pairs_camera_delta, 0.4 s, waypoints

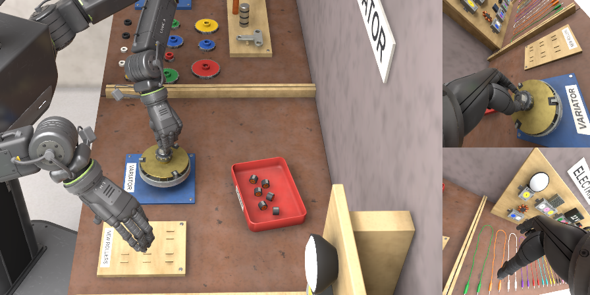R -167 138 1133, -2 71 70, 92 28 -27, 81, tips 13 -10 103, 18 89 104, 3 90 105, -11 90 102, -24 88 86. L -140 -1 1602, -2 70 71, -54 -61 58, 6, tips 12 -26 104, 13 -52 106, 6 -38 53, -8 -35 48, -18 -34 43. Base. Camera 1235, 1 -71 -70

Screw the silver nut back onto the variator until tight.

R: position x=-1 y=+0 z=-1 rotation rx=+0.0 ry=+0.0 rz=+0.0 | L: position x=+1 y=+1 z=+0 rotation rx=-1.6 ry=+35.9 rz=+35.8 grip=-6 thumb thumb_x=+3 thumb_y=-15 thumb_z=-5 index index_x=+3 index_y=+18 index_z=-7 middle middle_x=+0 middle_y=+0 middle_z=+0 ring ring_x=+0 ring_y=+0 ring_z=+0 little little_x=+0 little_y=+0 little_z=+0 | base forward=+0 left=+0 turn_left=+0.0
